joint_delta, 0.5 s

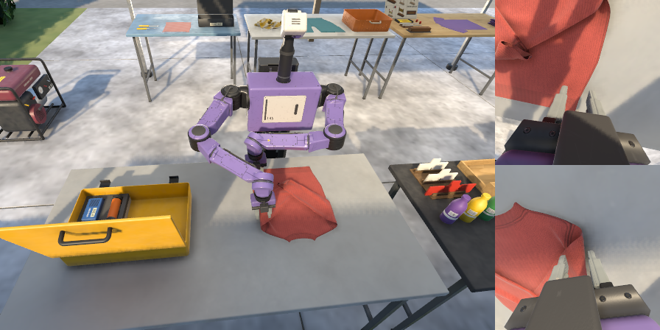R joints 81 35 92 85 -63 -100 79, 558 -135 44, -1 8 -100, 2 -100 -8, 40. L joints 84 -8 83 92 -61 -108 136, 319 -138 38, 0 9 -100, 2 -100 -9, 38. Torso joints 701. Base. Camera 1225 -284 999, -71 8 -70, 8 100 3

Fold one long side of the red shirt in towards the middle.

R481496491489473531481500 L476499488491469514490500 T499 B500500500
